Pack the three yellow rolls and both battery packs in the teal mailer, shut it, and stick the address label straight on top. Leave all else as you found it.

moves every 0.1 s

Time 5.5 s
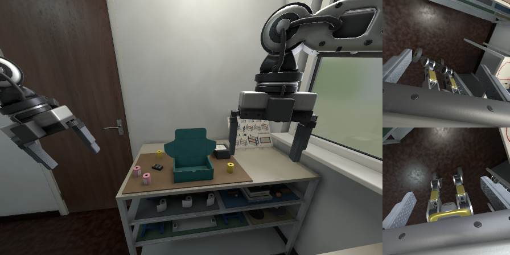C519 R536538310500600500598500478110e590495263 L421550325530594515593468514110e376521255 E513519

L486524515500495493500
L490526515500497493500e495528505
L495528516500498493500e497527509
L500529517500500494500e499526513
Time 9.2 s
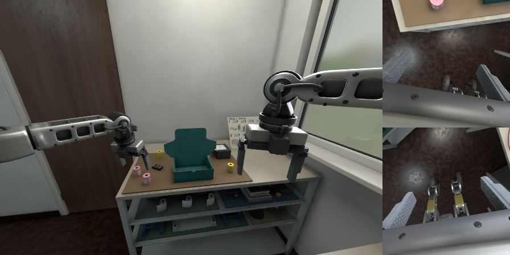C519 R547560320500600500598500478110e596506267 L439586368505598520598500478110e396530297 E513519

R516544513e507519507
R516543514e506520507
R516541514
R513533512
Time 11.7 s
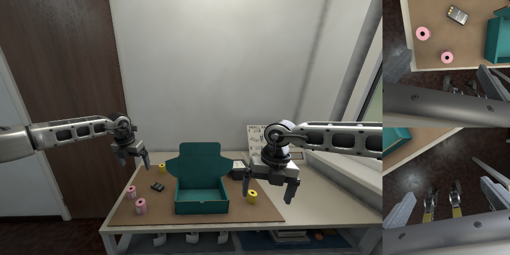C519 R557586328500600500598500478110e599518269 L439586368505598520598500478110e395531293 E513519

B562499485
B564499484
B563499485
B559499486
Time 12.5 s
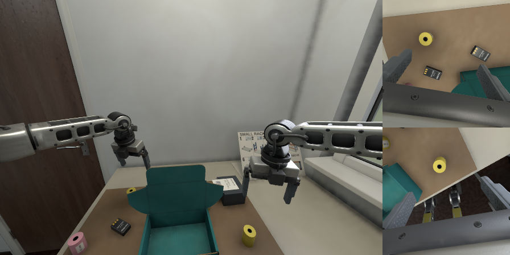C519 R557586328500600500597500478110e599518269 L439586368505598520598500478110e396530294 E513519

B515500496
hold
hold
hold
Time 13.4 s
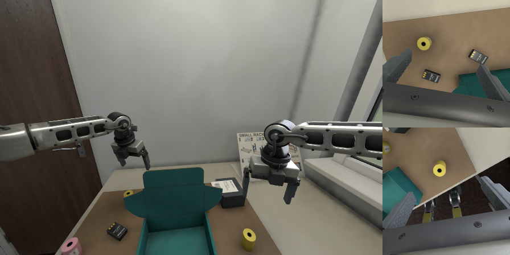C519 R557586328500600500598500478110e600518271 L439586368505598520598500478110e396530297 E513519

E486527
E470556
E458580
E455585
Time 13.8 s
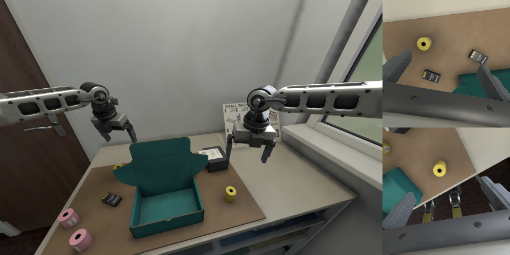C533 R544580335500600500600500490110e593513284 L422580360502598521600500490110e388525284 E506533

E465567
hold
hold
hold
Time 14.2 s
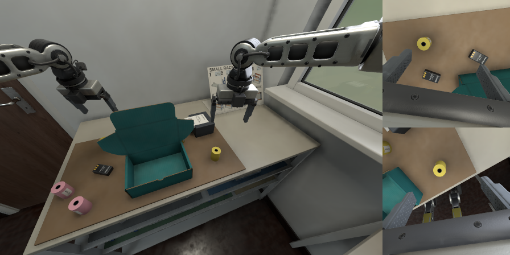C544 R533577340500600500600500500110e587509294 L410576353500598521600500500110e384521275 E500543

hold
hold
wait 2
L495509497501499500500
L489519494502497500494
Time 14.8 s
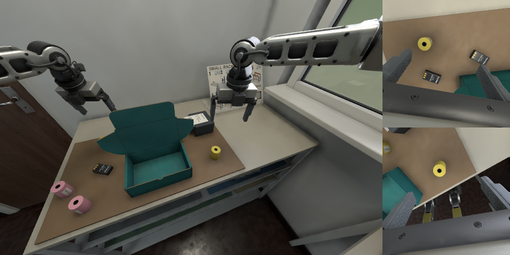C544 R533577340500600500600500500110e587509294 L408579352500598522600500501110e383522274 E500543

L483528491505493500500
L481534489508490501460
L482537489510489502462
L483538492510488502500
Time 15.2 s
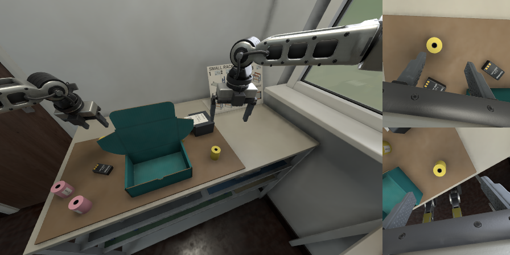C544 R533576340500600500600500500110e587509294 L400594348494594533599501516066e377528265 E500543

L485539495509487502500
L488538498508487502500
L492531501506490501500
L495522503503494500500
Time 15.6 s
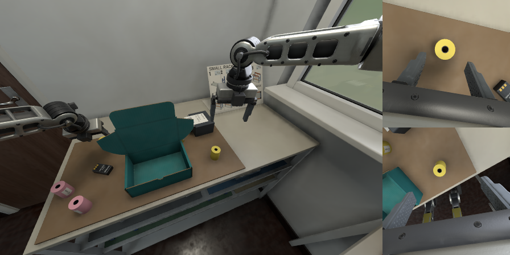C544 R533577340500600500600500500110e587509294 L395609348486590541594500533066e376533263 E500543

L497511502
L499503501
hold
hold
L498509504
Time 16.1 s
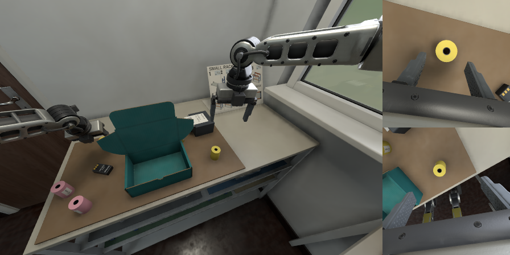C544 R533577340500600500600500500110e587509294 L395611348485590541594500534066e377534264 E500543

L497519509e507503514
L496526512
L495527514
L495525512
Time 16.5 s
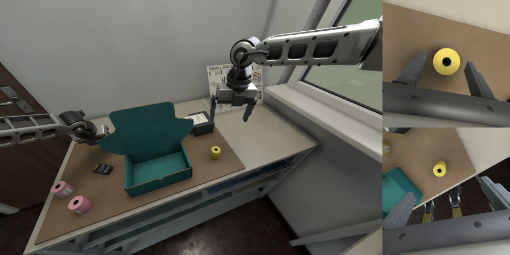C544 R533577340500600500600500500110e587509294 L393621353485590541594500534066e380537271 E500543

L496519509
L498511505
hold
hold
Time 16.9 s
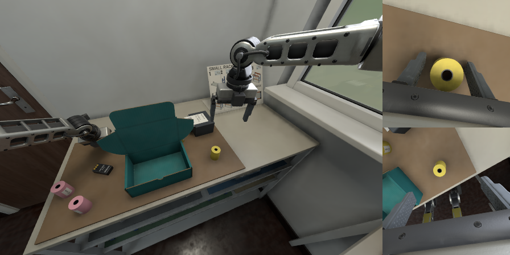C544 R533577340500600500600500500110e587509294 L392627356485590541594500534066e383539274 E500543

L500499500500500500484
hold
hold
hold
hold
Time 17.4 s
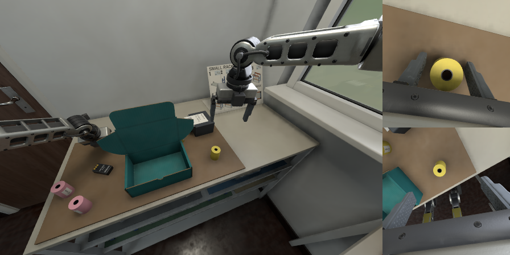C544 R533577340500600500600500500110e587509294 L392627356485590541594500534051e383539274 E500543

hold
L500500500500500500485
hold
hold
hold
L500500500500500500493
L500500500500500500504
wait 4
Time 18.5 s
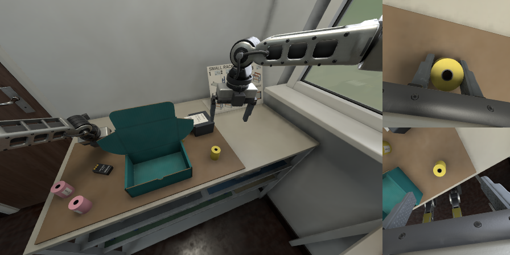C544 R533577340500600500600500500110e587509294 L392627356485590541594500534040e383539274 E500543

L500485500
L500468499
L503456494
L506451488499500500500
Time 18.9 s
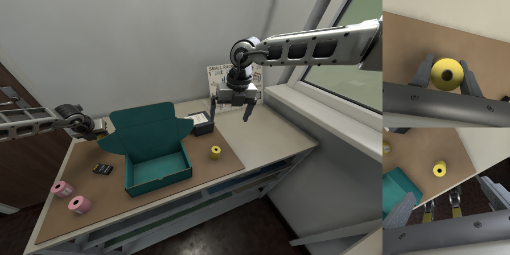C544 R533577340500600500600500500110e587509294 L393612354485590541594500534040e380535270 E500543

L510451481498500500500
L513454476498500499500
L516457472498500499500
L519460469497500500500
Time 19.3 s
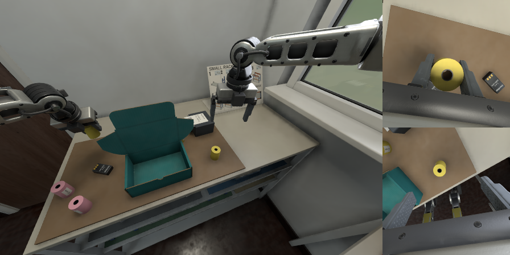C544 R533577340500600500600500500110e587509294 L399592343486591539594500533040e374530259 E500543

L523463467498499500500e495490483
L526465466498498500500
L529468466
L533473467498499501500
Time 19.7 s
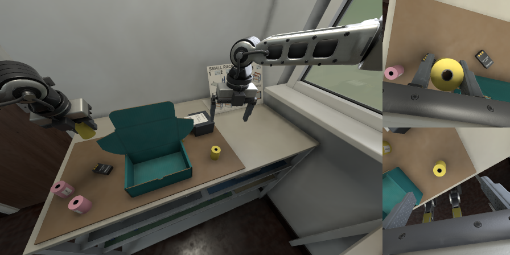C544 R533576340500600500600500500110e587509294 L411576328485592537594501535040e372526253 E500543

L539481471498500501500
L545491475498500500500
L548503483
L550515492499501499500
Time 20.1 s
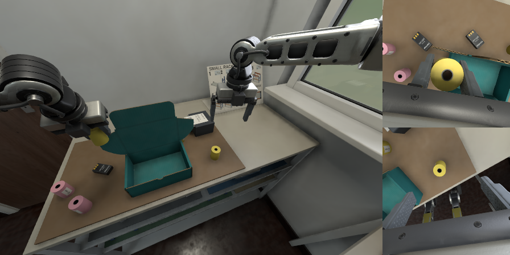C544 R533576340500600500600500500110e587509294 L431574319484592535594503535040e376522261 E500543

L548524501500502499500e525492544
L545529507
L542532512502501500500
L539536514503501500500
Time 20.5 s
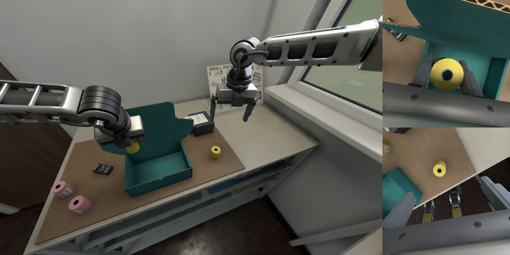C544 R533577340500600500600500500110e587509294 L450588322485592537594502533040e389521281 E500543

L535538516504500499500
L531540516503500499500
L523543512502500500500
L514544508502500500500
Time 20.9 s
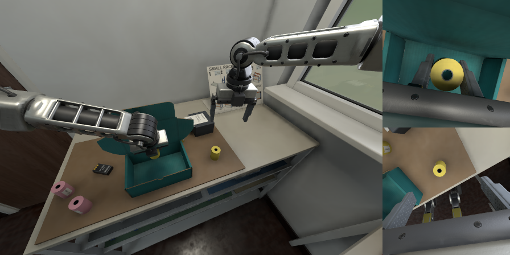C544 R533577340500600500600500500110e587509294 L462607328485590540594501534040e403531294 E500543

L506539504e511520507
L501533502e508515504
L499527501
L499523500
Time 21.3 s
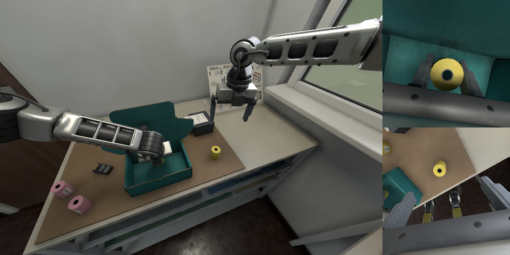C544 R533576340500600500600500500110e587509294 L463620329485590541594500534040e407538297 E500543

L500519500
L500515500
L500508499
L500502500500500500510
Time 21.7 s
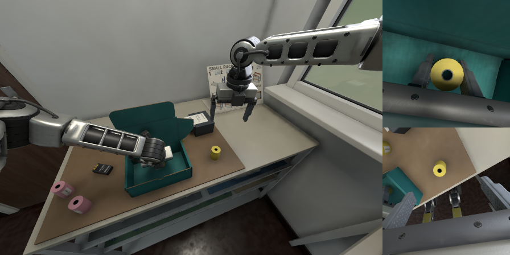C544 R533576340500600500600500500110e587509294 L463626329485590541594500534041e409542297 E500543

L499500500500500500500
hold
hold
L500500500
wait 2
L500487500
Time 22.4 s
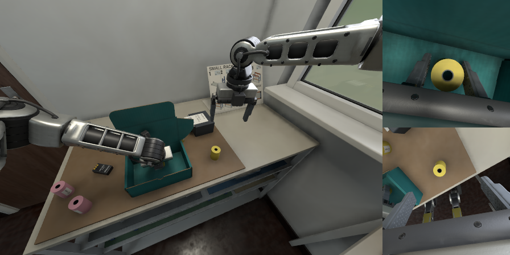C544 R533576340500600500600500500110e587509294 L463626329485590541594500534050e408542297 E500543

L500473500
L500466500
L498467499500501500500
L489469495498504500500
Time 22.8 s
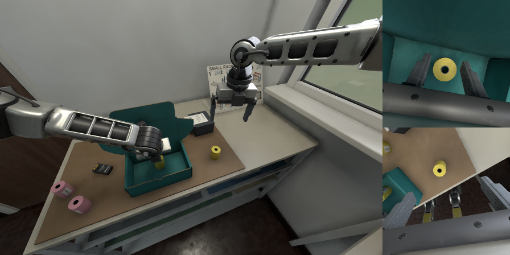C544 R533576340500600500600500500110e587509294 L463612329486590541594500533050e405535296 E500543

L478472489495508500500
L468474484493511499500
L461476480492512499515
L457480479493512500500
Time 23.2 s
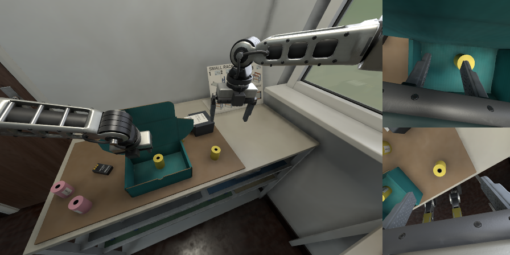C544 R533576340500600500600500500110e587509294 L450601322492594534598501518052e389527282 E500543

L455485479493512501533
L452492482493511502500
L449499487494509502510
L449506493495508501500
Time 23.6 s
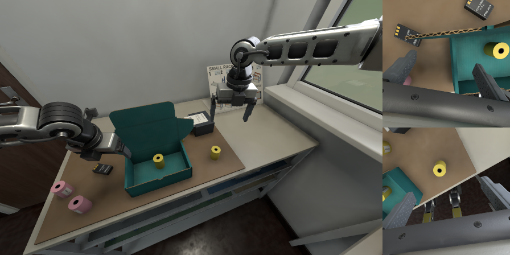C544 R533576340500600500600500500110e587509294 L429596314496596526600504502095e374528258 E500543

L450513498495509501500
L454522503494511500500
L460528507495511498500
L471528507497509498500
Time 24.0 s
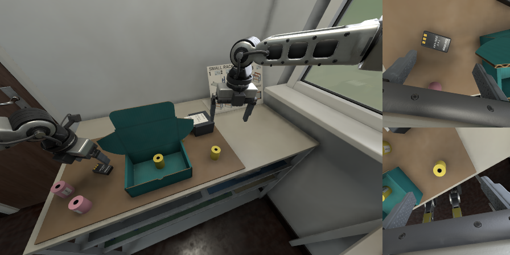C544 R533576340500600500600500500110e587509294 L408605315501598519599501486095e370532246 E500543

L482523505498506499500
L493513503499503500500
L498504501
hold
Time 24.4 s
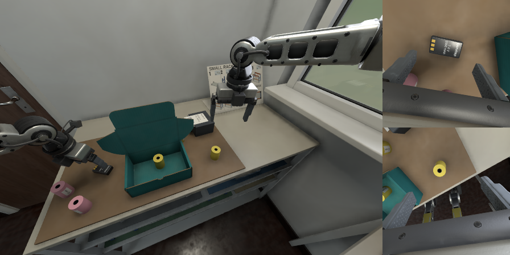C544 R533576340500600500600500500110e587509294 L404612316503599517598500481095e371533247 E500543

hold
hold
hold
L501510502e500498507
L501521504e502499513
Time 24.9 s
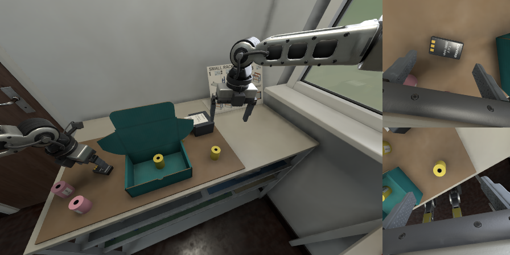C544 R533577340500600500600500500110e587509294 L404615317503599517598500481095e371533248 E500543

L501528506500499500500e505503516
L501530507500498500500e505506516
L501527506
L501522504501499500500
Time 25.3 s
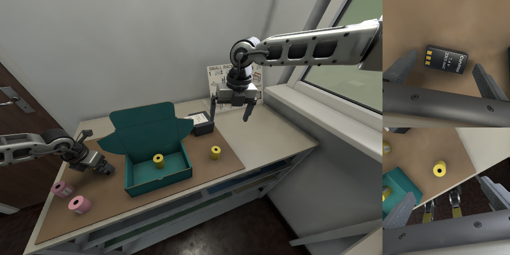C544 R533577340500600500600500500110e587509294 L404627320503599517598500483095e373535256 E500543

L500512502
hold
hold
L500500500500500500483
hold
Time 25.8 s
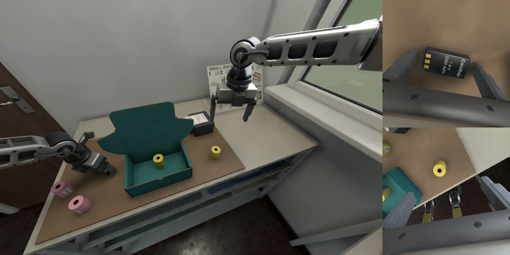C544 R533577340500600500600500500110e587509294 L404629320503598517599500483095e374536257 E500543

hold
hold
L500500500500500500484
hold
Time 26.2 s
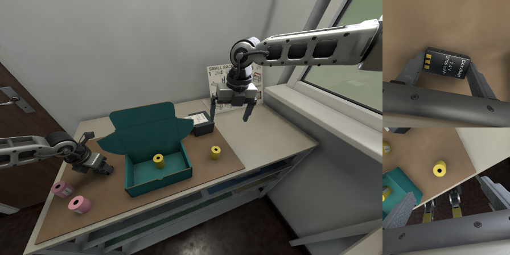C544 R533577340500600500600500500110e587509294 L404629320503598517599500483069e374536257 E500543

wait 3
L500500500500500500490
hold
hold
L500487500
L501473498500499500500
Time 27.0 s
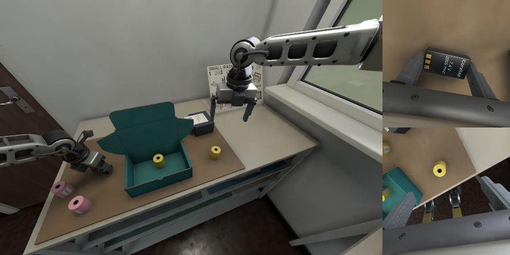C544 R533577340500600500600500500110e587509294 L404625320503598517599500483069e373535256 E500543

L504464491500495501500
L508460482501490502500
L516461478501488503500
L526466479500487502500
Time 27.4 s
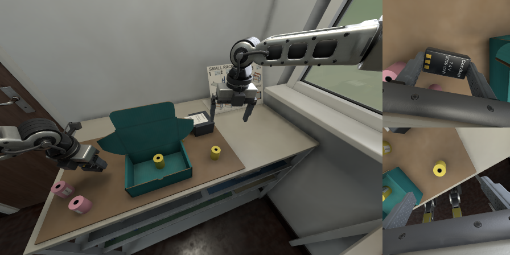C544 R533577340500600500600500500110e587509294 L410608312497598519600504498069e371533247 E500543

L538474484499488501500
L546481490498490501500e510491533
L551486495497492501500e514487546
L552491497496492500500e523488553
